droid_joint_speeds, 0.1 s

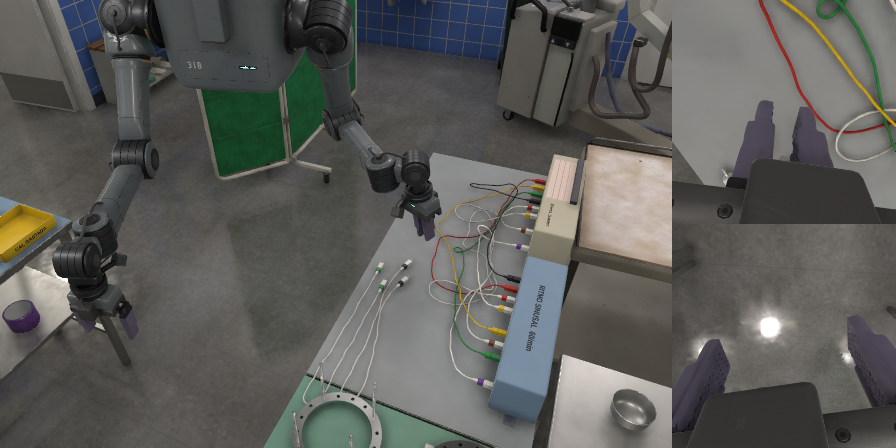R joints 29 -5 -10 67 3 -96 8, 585 -149 101, 0 0 -100, 0 -100 0, 94. L joints -27 -3 33 121 65 -92 40, 142 512 86, -1 20 -98, 70 71 14, 18. Torso joints 591. Base. Camera 1197 501 996, -75 -16 -65, -19 98 -3

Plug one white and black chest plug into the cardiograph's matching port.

[-0.01, 0.00, 0.00, 0.01, 0.00, 0.00, 0.00, 0.00, -0.35, 0.82, -1.10, 0.10, 0.16, -0.15, 1.77, 0.81, 0.000, 0.000, 0.000, 0.00]
